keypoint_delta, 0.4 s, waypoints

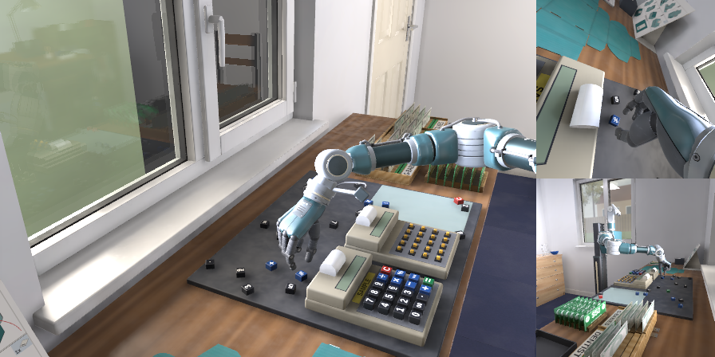R 64 606 888, 0 100 1, -78 1 -62, 17, tips 15 25 125, 15 69 125, 6 44 74, -10 40 66, -21 39 60. Base. Camera 1413, -1 42 91, 100 1 0

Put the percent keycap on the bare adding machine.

R500510496502499505500500494t500500500i500500500m500500499l500500500
